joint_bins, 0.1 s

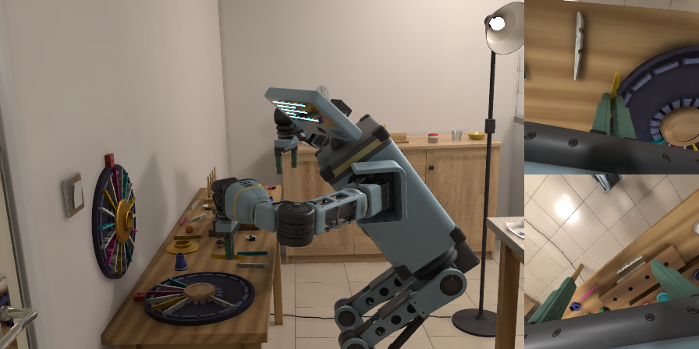R joints 145 69 -73 133 -59 110 -81, 340 -296 214, -1 0 -100, 48 88 0, 110. L joints 123 52 -81 106 91 -96 45, 519 262 69, 1 -1 -100, 16 99 -1, 6. Torso joints 270. Base. Camera 317 1809 678, 6 -97 -23, -100 -5 -5

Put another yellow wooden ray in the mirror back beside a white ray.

128 128 128 128 128 128 128 255 129 139 128 129 129 128 111 0 127 128 128 128
